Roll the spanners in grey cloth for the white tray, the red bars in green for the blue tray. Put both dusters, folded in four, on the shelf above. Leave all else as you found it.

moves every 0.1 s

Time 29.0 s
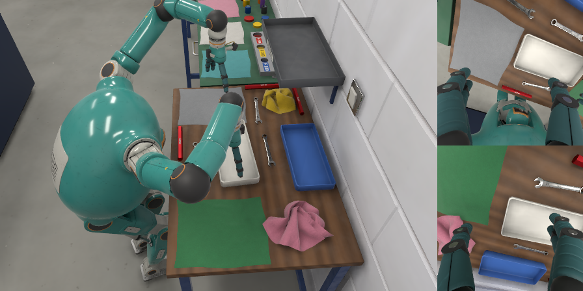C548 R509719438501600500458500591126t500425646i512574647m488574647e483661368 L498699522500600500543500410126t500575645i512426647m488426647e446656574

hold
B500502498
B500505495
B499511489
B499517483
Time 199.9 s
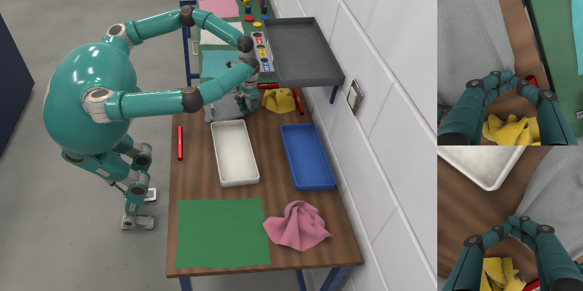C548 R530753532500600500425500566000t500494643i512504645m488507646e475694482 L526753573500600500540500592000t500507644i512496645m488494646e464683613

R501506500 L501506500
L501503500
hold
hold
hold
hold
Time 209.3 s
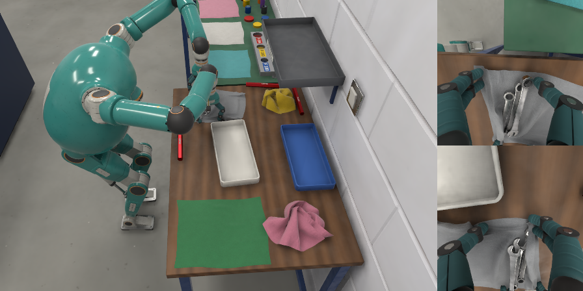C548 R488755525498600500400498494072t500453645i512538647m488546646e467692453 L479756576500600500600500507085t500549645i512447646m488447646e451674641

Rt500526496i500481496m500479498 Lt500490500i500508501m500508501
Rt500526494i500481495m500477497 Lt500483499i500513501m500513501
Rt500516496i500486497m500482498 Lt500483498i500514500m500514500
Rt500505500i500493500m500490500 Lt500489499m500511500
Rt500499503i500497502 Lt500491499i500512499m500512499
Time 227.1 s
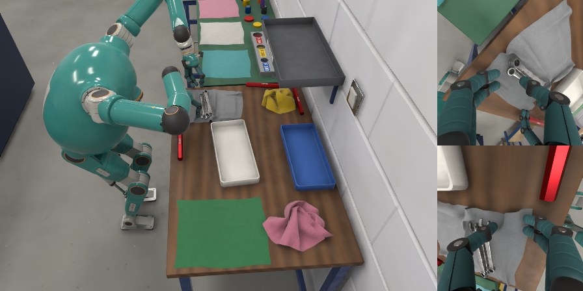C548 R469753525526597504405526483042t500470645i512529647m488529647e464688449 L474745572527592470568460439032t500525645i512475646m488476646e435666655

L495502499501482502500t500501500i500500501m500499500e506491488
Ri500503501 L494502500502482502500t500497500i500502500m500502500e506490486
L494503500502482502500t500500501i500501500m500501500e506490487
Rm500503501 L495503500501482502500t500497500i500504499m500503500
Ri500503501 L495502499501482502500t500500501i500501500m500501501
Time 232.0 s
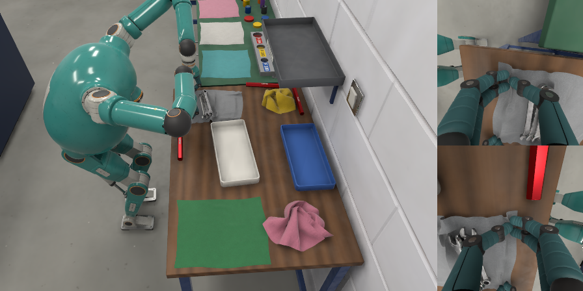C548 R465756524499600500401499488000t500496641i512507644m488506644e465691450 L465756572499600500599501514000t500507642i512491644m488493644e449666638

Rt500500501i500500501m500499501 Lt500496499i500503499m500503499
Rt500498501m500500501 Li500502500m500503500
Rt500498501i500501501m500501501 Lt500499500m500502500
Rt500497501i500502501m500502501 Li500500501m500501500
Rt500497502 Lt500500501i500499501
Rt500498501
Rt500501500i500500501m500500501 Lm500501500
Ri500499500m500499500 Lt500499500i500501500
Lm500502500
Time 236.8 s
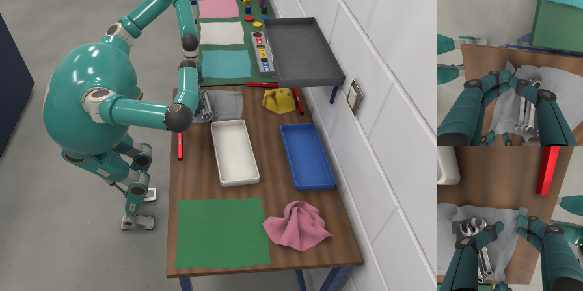C548 R469751527498600499402498480021t500480645i512518646m488518646e466689453 L468750572499600500599501514000t500506644i512493645m488494645e447664639

R501501502500498500500t500495500i500506500m500506500
R500501501500498500500m500504500
R500503501
R500505501500499500500
R500506501
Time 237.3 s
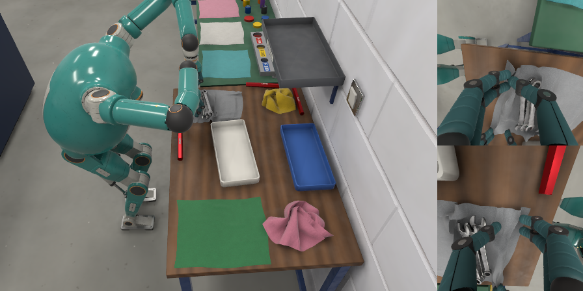C548 R469753527498600499403498478030t500476646i512523646m488523646e467690453 L468750572499600500599501514000t500506644i512493645m488494645e447664639

R500506500
R500506500
R500506500
R500504500
hold
Rt500499500
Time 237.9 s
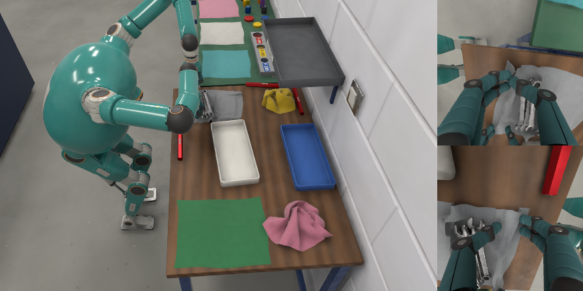C548 R469755527499600499403499478029t500477645i512523646m488523646e467691453 L468750572499600500599501514000t500506644i512493645m488494645e447664639

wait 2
Rt500504499i500497499m500497499
R500503500t500508498i500494498m500494498
Rt500510497i500492498m500492498
R499502500t500508498
Rt500506498i500495499m500495499
Rt500504500i500496500m500496500
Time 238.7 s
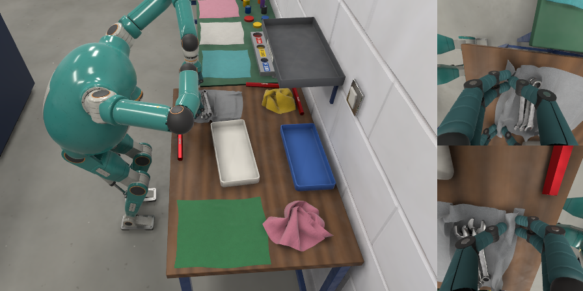C548 R469756527499600499403498478013t500486642i512516644m488516644e467691453 L468750572499600500599501514000t500506644i512493645m488494645e447664639

Rt500503500i500496500m500496500
Rt500503500
Rt500504500i500497500m500497500
Ri500497500m500497500
Rt500503500i500497500m500497500
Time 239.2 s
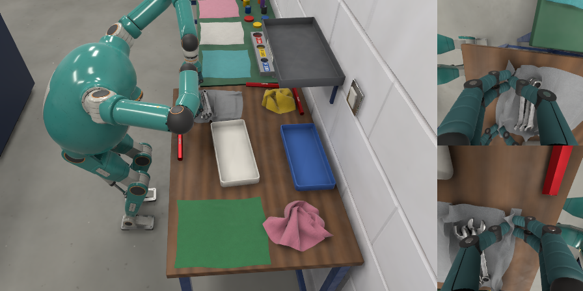C548 R469756527498600499403498478003t500491642i512511644m488511644e467691453 L468750572499600500599501514000t500506644i512493645m488494645e447664639

Rt500503499i500496499m500496499
Rt500503499m500497500
Rt500503499i500497500m500497500
hold
Rt500503500i500498500m500498500
Ri500498500m500498500
Rt500502500
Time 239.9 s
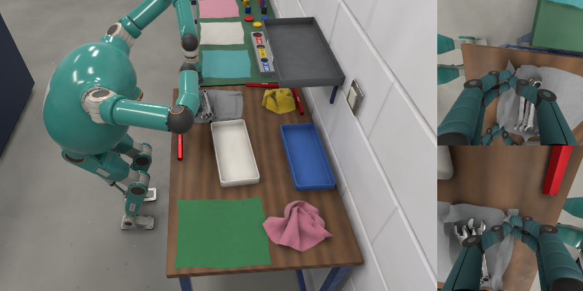C548 R469756528498600499403498478000t500494643i512507645m488507644e467691454 L468750572499600500599501514000t500506644i512493645m488494645e447664639

hold
hold
Rt500501500
Ri500499500m500499500
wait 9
R502498500500501501500 L501499500500500501500
R503495500500501502500 L502498500500500502500
R504492500500501502500 L503497500500500502500
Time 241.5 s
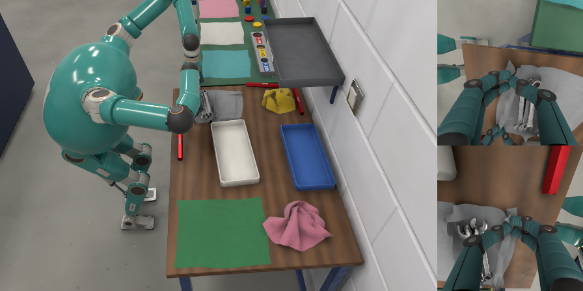C548 R470754528497600499402497479000t500494643i512507645m488507645e467691453 L469750572497600500599503514000t500506644i512493645m488494645e448664639

R504492500500501502500 L503497500499500502500
R504492500499502502500 L502497500499500502500
R504492500 L503497500500500502500
R505492500500501502500 L503497500500500503500
R506493500500501502500 L503497500500500503500
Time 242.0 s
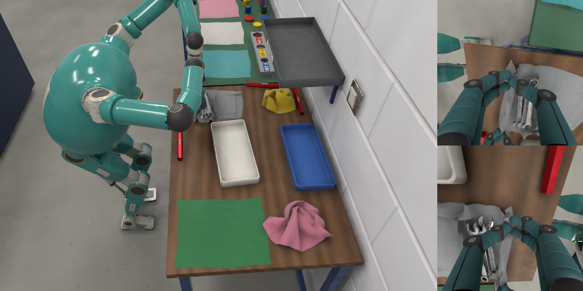C548 R472750527493600499402493481000t500494643i512507645m488507645e467690454 L470748572493600499599507514000t500506644i512493645m488494645e448665639

R506494501499501502500 L504497500500500502500
R507494501499501502500 L504497501500500502500
R507495501500501503500 L505497501499500503500
R508495500500501503500 L505497500499500503500
R508495500499501502500 L504497500500500503500
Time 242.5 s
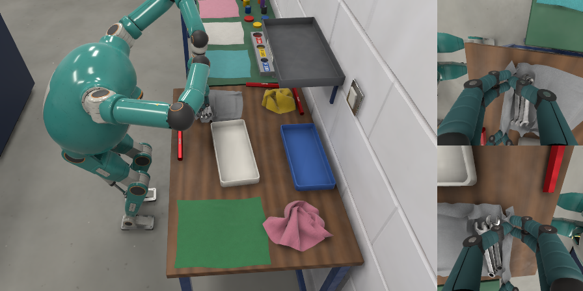C548 R475747528488599498402488483000t500494643i512507645m488507645e468689455 L472746573488599498598512514000t500506644i512493645m488494645e449666638

R507495501499501502500e500496504 L504497500500500502500
R507495501499501502500e501497504 L505497500500500502500
R508495501500501502500e501498504 L504497500500500502500
R508495501500500502500 L504496500499500502500
R507496500499500502500 L504497500499500503500
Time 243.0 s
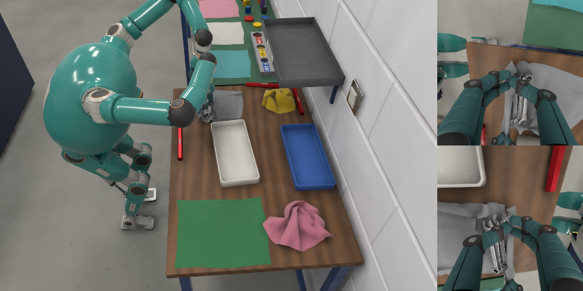C548 R480744528484599497403484484000t500494643i512507645m488507645e468688458 L474744572484599498598516514000t500506644i512493645m488494645e450667638

R504497500
R501499500500501501500
Rm500498500 L500500500
R500500500
hold
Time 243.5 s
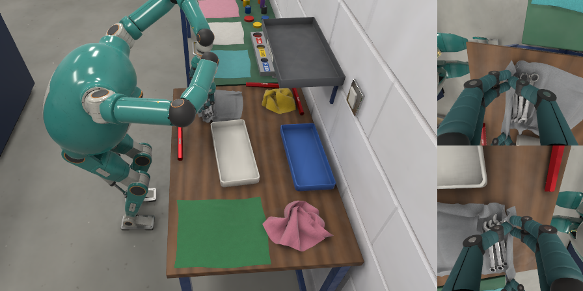C548 R480744528483598497403482485000t500494643i512507645m488507645e469688458 L475744573483598498598518513000t500506644i512493645m488494645e450667637

Ri500498500
hold
R501498500500500501500 L502498500500500501500
R502496500500501502500 L503495500500501502500
R503495501500501502500t500502499m500498499 L504494500500501502500
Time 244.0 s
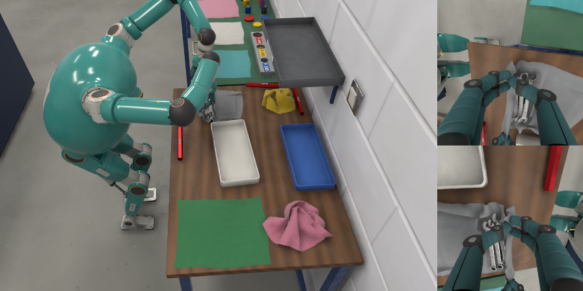C548 R481742528481598497403481486000t500494643i512507645m488507645e469688459 L476743573481598498597519513000t500506644i512493645m488494645e450668637

R504495500499501502500 L504495500500501502500
R503495500499501502500 L504495500500500502500
R503495501500501502500 L504495500499501503500
R503495500500501503500 L504494500499501503500
R503495500 L504495501
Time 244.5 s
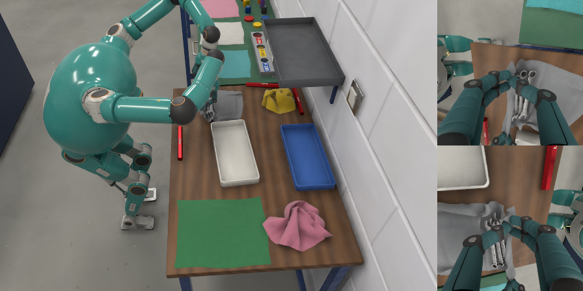C548 R483740528476597497404476488000t500494643i512507645m488506645e469687460 L478740573476597497596524511000t500506644i512493645m488494645e451668636

R503495500500501502500 L504495501500500502500
R504495500499501502500 L504495500500501502500
R504496500499501502500 L504495500500501502500
R504496501500501502500 L505495500500501502500
R503495501500501502500 L505496500500501503500
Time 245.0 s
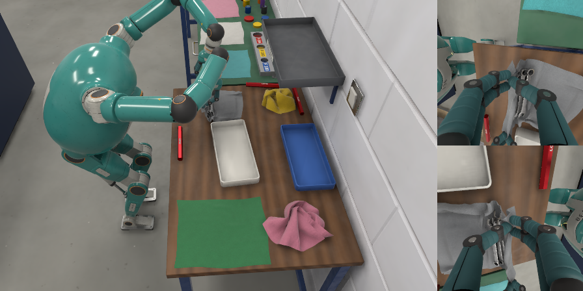C548 R484737528473596497404472490000t500494643i512507645m488506645e470687462 L480737573473596497596528510000t500506644i512494645m488494645e452668634

R503495500500501502500 L504496500
L502497500500500501500
hold
L500500500
Le499497499
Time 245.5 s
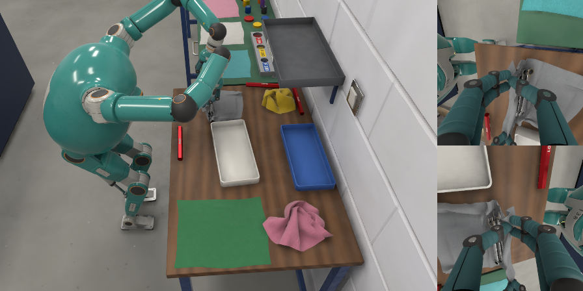C548 R485736528471596497405471490000t500494643i512507645m488506645e470687463 L481736573471596497595529510000t500506644i512494645m488494645e453669633

hold
hold
hold
R504500500 L504501501
R507501501 L508501501500501500500
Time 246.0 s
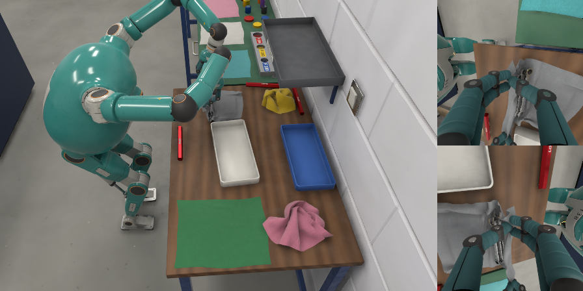C548 R486736528471596497405471490000t500494643i512507645m488506645e470687463 L482737573471596497595529510000t500506644i512494645m488494645e453668633

R508502501500501500500 L510502501
R508502500 L510502500500501500500
R508502500500501500500 L510503500
R509503501 L509503500
R509504501 L509504501
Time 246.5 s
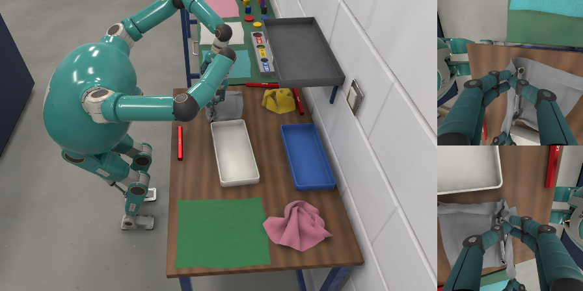C548 R491738529471596498405471492000t500494643i512507645m488506645e471688465 L487738573471596498595529508000t500506644i512494645m488494645e455670630

R509505501 L509504501
R509505501e501498504 L508505501
R508505500e501498504 L508505501
R508505501500500500500e501501505 L508506501
R508506501e502505506 L508506500e502504498
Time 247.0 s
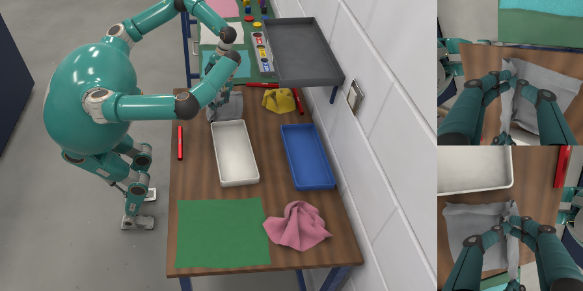C548 R495741529471596497405471492000t500494643i512507645m488506645e472689467 L492741574471596498595529509000t500505644i512494645m488494645e457673628

R508505501 L508506500e505503493
R507506500500500500500 L508507500500501501500
R506509500500500501500 L506509500
R507507501500500501500 L506507500
R507508501 L506507500499499500500
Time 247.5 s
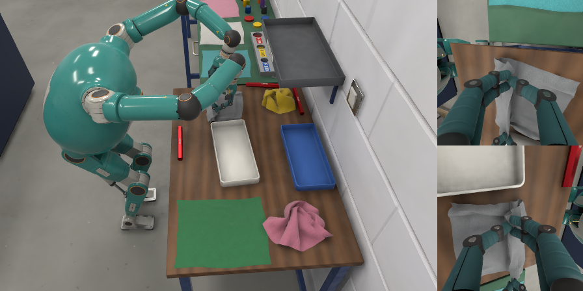C548 R499745529470595497405469492000t500494643i512507645m488506645e473692470 L495745574470595498595530508000t500505644i512494645m488494645e459676625

R506508500500500501500 L506508501499499501500
R505508500 L505508500500500502500
R504509501500500502500 L505509500
R504509500499500502500 L504509500500500502500
R503509500499500502500 L503510501500500502500t500498499
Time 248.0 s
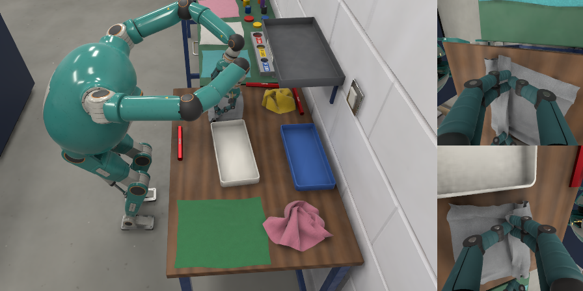C548 R501749529467594497406466492000t500494643i512507645m488506645e474695473 L498749574466594497594534508000t500505643i512494645m488495645e461680623

R501510500500500502500 L501510500500500502500i500501500m500502500
R500510500500500502500 L500509500500500502500
R500510500500500502500 L499509500500500503500
R499509500500500502500 L499509500t500498499
L499506500499500501500i500501499
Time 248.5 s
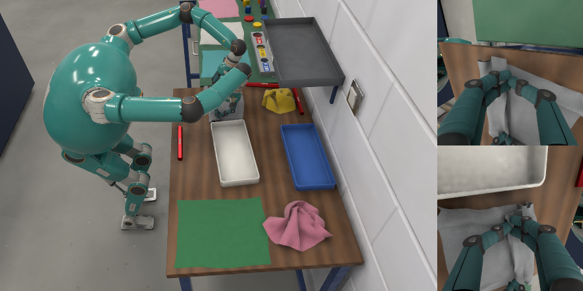C548 R501754529463593497408463492000t500494643i512507645m488506645e474699474 L498754574463593497592537508000t500505643i512494645m488495645e463684622

Lt500500501i500499500m500500501
L500500500500500500500t500501501m500499500
Li500499501
Lt500499499i500501500m500501499
Rt500500501i500500499m500499500 L500499500t500501500i500500501m500499500
Rt500496502i500503501m500503501 Lt500504501i500497501m500497501
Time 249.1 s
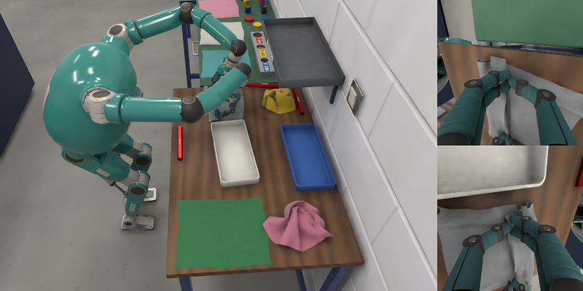C548 R501754529463593497408463492000t500494643i512507645m488506645e474699474 L498755574463593497592537508000t500505644i512493646m488495646e463684622

Rt500494502i500504501m500505501 Lt500507502i500495501m500494501
Rt500494501i500504501
Rt500496501
Rt500495500i500504500m500504500 Lt500504500i500496500m500496500
R501499500 L501499500t500504500m500496500
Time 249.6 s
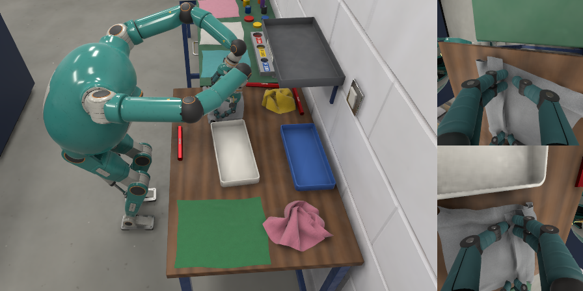C548 R501754529463593497408463492007t500487645i512512646m488512646e474699474 L498754574463593497592537508007t500512646i512488647m488488646e463684622

Rt500495500i500504500m500504500 Lt500504500i500497500
R501499501 L501499500t500503500i500497500m500497500
R501499501 L501499500
R501499500 L501499500
hold
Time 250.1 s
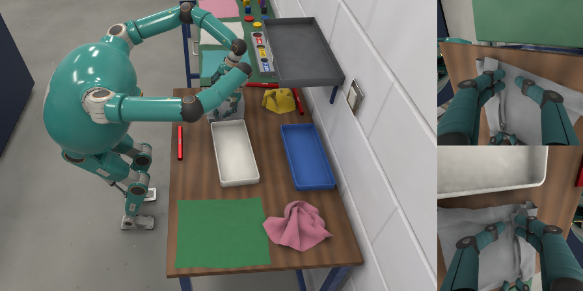C548 R501754530463593497408463492015t500483645i512515646m488515646e474698475 L498754574463593497592537508015t500517646i512484647m488484646e463684622

hold
hold
R502496500 L502496500
R504491500e500492504 L504491500
R505489501 L505490500
R506491501499502500500i500501500m500501500 L506491500500502500500t500501500m500499500
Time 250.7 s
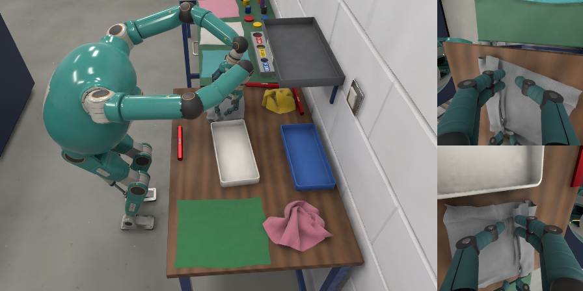C548 R503750530463593497408463492016t500483645i512516646m488516646e474696476 L500750574463593497592537508016t500517646i512484647m488484646e463683621

R505494500498508499500 L507494499499507499500
R504496499498514497500t500499500 L506496498498513497500i500499500
R504498498498516497500i500501500m500501500 L506498498497516497500t500501500m500499500
R505499499497517497500i500501500m500501500 L507499498497516497500t500501500m500499500
R505500500497517497500i500501500 L507500499497516497500i500499500
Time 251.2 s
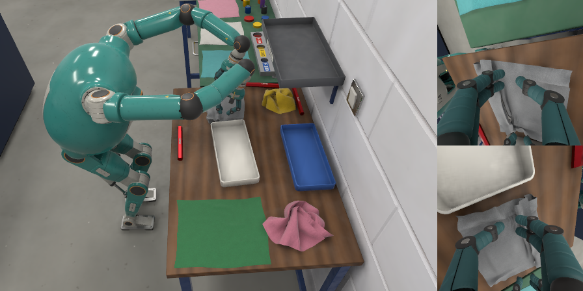C548 R506749529467594502407467519018t500482645i512517646m488517646e474695474 L504749573467594502593533483018t500518646i512483647m488483647e464683617

R505499499497517496500t500499500i500501500m500501500 L507499499497516496500t500501500i500499500m500499500
R504499498497517496500i500501500m500501500e498494492 L507499498497516496500i500499500
R504499499497517497500t500499500i500501500m500502500e499493496 L507499498497516497500t500501500i500499500m500499500
R505499499497517497500t500499500i500501500m500501500 L507499498497516497500i500499500
R505500499497517497500t500499500i500501500m500501500 L508500498497515496500t500501500i500499500m500499500
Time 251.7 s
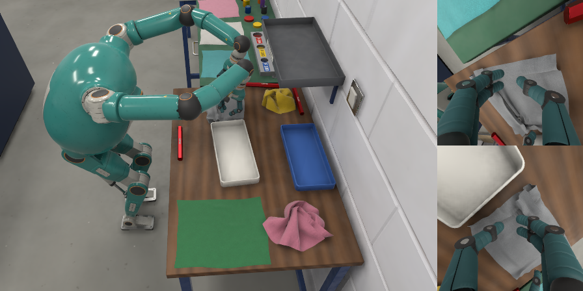C548 R508748529474596505415474547020t500481645i512518646m488518646e473692471 L507748573473596505586526456020t500519646i512482647m488482647e464683615

R504500499497516497500i500501500 L508500498497515496500i500499500m500499500
R504499500497516497500t500499500i500502500m500501500 L507500498497516497500t500501500i500499500m500499500
R505499499497517496500i500501500 L507499498498516497500t500501500i500499500m500499500
R505499499497517496500t500498500i500501500m500502500 L507499499498516497500t500502500i500498500m500498500
R505499499497517497500t500499500i500501500m500501500e498493497 L507499499497516497500t500501500m500499500e499496499
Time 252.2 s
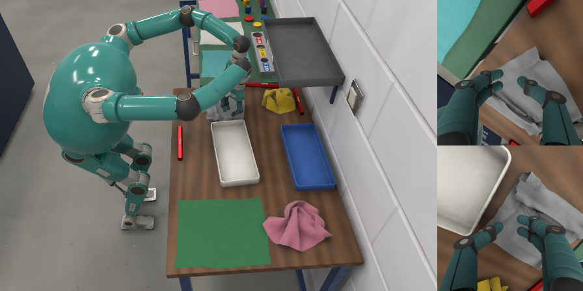C548 R511748528482598507433482572023t500479645i512520647m488519646e472691468 L511748572481598507571519432023t500521646i512481647m488481647e464684614

R505500500497517497500t500499500m500501500 L507500499497516497500t500501500m500499500
R504500500497517497500t500499500i500501500m500501500 L507499498497515496500m500499500
R505499499497517497500i500501500 L507500498497515496500t500501500i500499500
R505499499497517497500i500501500m500501500 L508499499497516497500m500499500
R505500499497516496500t500499500i500501500m500501500 L507499499497516497500t500501500i500499500m500499500
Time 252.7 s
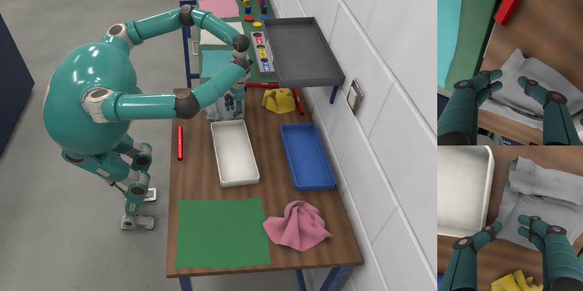C548 R514748528490599505461491592026t500478645i512521647m488521647e472688468 L516748571490599506545510411026t500522646i512479647m488479647e464683615

R505500499497516496500i500501500 L507500498497516497500t500501500
R504499500497517497500t500499500i500501500m500501500 L507500498497516496500t500501500i500499500m500499500
R504499500497517497500t500499500i500501500m500501500e499493503 L507499498497516496500t500501500m500499500
R505499500497517497500t500499500i500501500m500501500e498491503 L507499499497516497500t500501500i500499500m500499500
R505499499497517496500t500499500i500501500m500501500 L507499499497516497500m500499500
